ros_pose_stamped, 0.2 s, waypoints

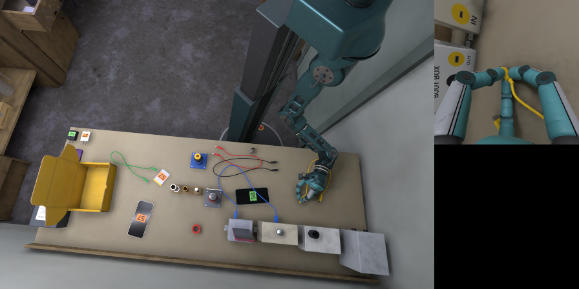R 394 -179 16, 26 -70 -67, -23 62 -75, 7, tips 0 -12 150, 11 6 151, -10 6 151. Base. Camera 156 -532 1072, -21 21 -95, 67 74 1
pose: {position: {x: 0.3941, y: -0.1788, z: 0.0164}, orientation: {x: -0.161, y: 0.899, z: -0.402, w: 0.072}}
gripper: {position: 0.0072}
thumb: {thumb_x: 0.0000, thumb_y: -0.0119, thumb_z: 0.1504}
index: {index_x: 0.0105, index_y: 0.0061, index_z: 0.1506}
middle: {middle_x: -0.0101, middle_y: 0.0058, middle_z: 0.1508}
base: {forward: 0.0000, left: 0.0000, turn_left: 0.000}

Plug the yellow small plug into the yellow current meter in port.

pose: {position: {x: 0.3941, y: -0.1788, z: 0.0193}, orientation: {x: -0.161, y: 0.899, z: -0.402, w: 0.072}}
gripper: {position: 0.0000}
thumb: {thumb_x: 0.0000, thumb_y: -0.0093, thumb_z: 0.1494}
index: {index_x: 0.0047, index_y: 0.0032, index_z: 0.1477}
middle: {middle_x: -0.0047, middle_y: 0.0029, middle_z: 0.1485}
